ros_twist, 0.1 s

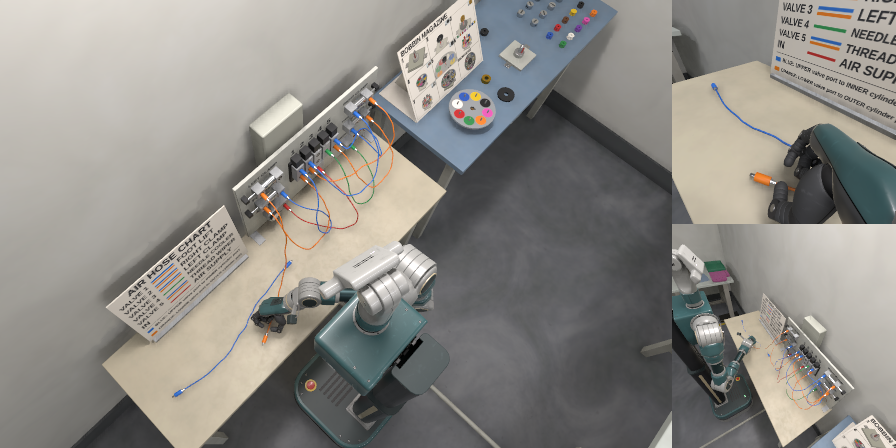R 308 121 32, -23 48 -85, 91 42 -1, 10, tips 17 29 107, 18 65 108, 6 43 74, -10 40 66, -22 39 60. Base. Camera -30 269 1702, 23 -31 -92, -73 -68 4

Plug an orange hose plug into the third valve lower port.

twist: {linear: {x: -0.028, y: 0.050, z: -0.060}, angular: {x: 0.00, y: 0.00, z: 0.00}}
gripper: {position: 0.010}
thumb: {thumb_x: 0.000, thumb_y: 0.000, thumb_z: 0.000}
index: {index_x: 0.000, index_y: 0.000, index_z: 0.000}
middle: {middle_x: 0.000, middle_y: 0.000, middle_z: 0.000}
ring: {ring_x: 0.000, ring_y: 0.000, ring_z: 0.000}
little: {little_x: 0.000, little_y: 0.000, little_z: 0.000}
cmd_vel: {linear: {x: 0.000, y: 0.000}, angular: {z: 0.00}}
